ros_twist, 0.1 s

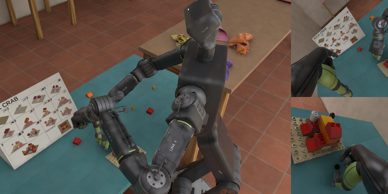R 414 87 6, 1 -1 -100, -21 98 -1, 16, tips 17 25 107, 17 68 108, 6 44 74, -10 40 66, -22 39 59. L 401 288 335, 0 0 -100, -90 44 0, 72, tips 15 12 123, 15 -105 124, 6 -44 74, -10 -40 66, -22 -40 59. Base. Camera 29 981 1164, 17 -74 -65, -97 -25 4

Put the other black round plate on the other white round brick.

right_twist: {linear: {x: 0.000, y: -0.001, z: -0.032}, angular: {x: 0.00, y: 0.00, z: 0.00}}
right_gripper: {position: 0.016}
right_thumb: {thumb_x: 0.000, thumb_y: 0.000, thumb_z: 0.000}
right_index: {index_x: 0.000, index_y: 0.000, index_z: 0.000}
right_middle: {middle_x: 0.000, middle_y: 0.000, middle_z: 0.000}
right_ring: {ring_x: 0.000, ring_y: 0.000, ring_z: 0.000}
right_little: {little_x: 0.000, little_y: 0.000, little_z: 0.000}
left_twist: {linear: {x: 0.000, y: 0.000, z: 0.000}, angular: {x: 0.00, y: 0.00, z: 0.00}}
left_gripper: {position: 0.071}
left_thumb: {thumb_x: 0.000, thumb_y: 0.000, thumb_z: 0.000}
left_index: {index_x: 0.000, index_y: 0.000, index_z: 0.000}
left_middle: {middle_x: 0.000, middle_y: 0.000, middle_z: 0.000}
left_ring: {ring_x: 0.000, ring_y: 0.000, ring_z: 0.000}
left_little: {little_x: 0.000, little_y: 0.000, little_z: 0.000}
cmd_vel: {linear: {x: 0.000, y: 0.000}, angular: {z: 0.00}}
